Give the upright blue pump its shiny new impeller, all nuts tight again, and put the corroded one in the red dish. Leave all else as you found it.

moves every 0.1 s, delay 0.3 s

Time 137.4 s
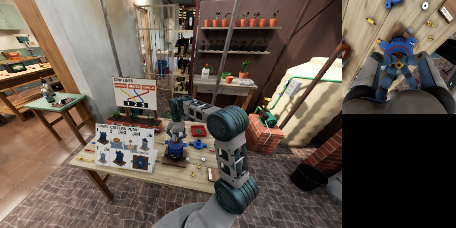C536 R512646378500600500468500405018t500482656i518500654m500519657r481500656e548563318

R500504499m498480488
R500505499m498480489
R500505500m498480488
R500504500m498480489
R500504500m498480489
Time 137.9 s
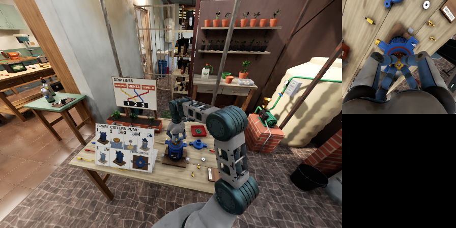C536 R512649378500600500468500405018t500482656i518500654m500519656r481500656e548563319

R500504500m498480489
R500504500m498480489
R500504500m498480489
R500499500m498480489
Rm498480489
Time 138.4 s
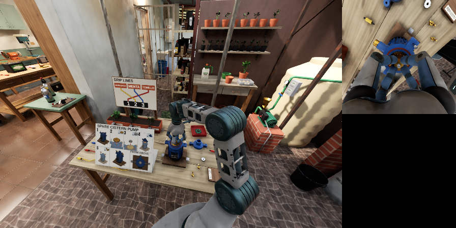C536 R512652378500600500468500405018t500482656i518500654m500519656r481500656e547564319

Rm498480489
Rm498480489
Rm498480489
Rm498480489
R500500500t500508496i494500497m498487493r512500494
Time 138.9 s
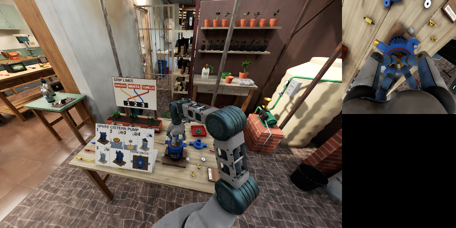C536 R512651378500600500468500405018t500482656i518500654m500519656r481500656e547564319

Rt500502500i499500500m500497499r503500499
Rt500498500i502500500m500502500r498500500
Rt500496500i504500500m500503500r496500500
Rt500495500i505500500m500505500r495500500
hold
Rt500498500i499500500
Rm500502500
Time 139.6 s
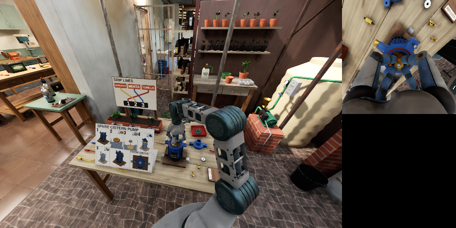C536 R512651378500600500468500405023t500480657i520500654m500521657r479500657e547564319

hold
hold
R500491499t500497500i502500501m500502500r498500500
R500482499t500496500i505500502m500503500r496500500
R502476500500501500500i506500503m500503501
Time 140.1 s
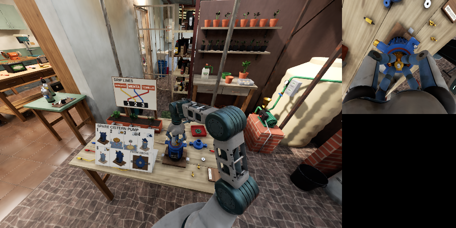C536 R512651378500600500468500405030t500476657i521500654m500525657r475500657e547564319

R506476500t500498501i506500503r498500501
R515481498500502500500
R525488497500504500500
R536496496499505500500
R543503495499505500500i501500500
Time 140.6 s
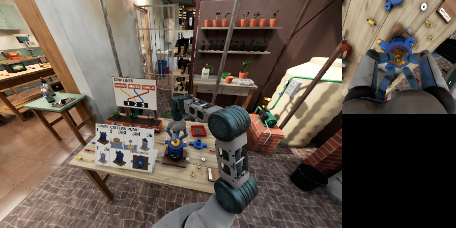C536 R513642378500600500467500405037t500472657i526500657m500528657r472500657e549562317

R546510494500506500500
R546515494500506500500
R544521495500506500500
R541526495500506500500
R538531495500506499500
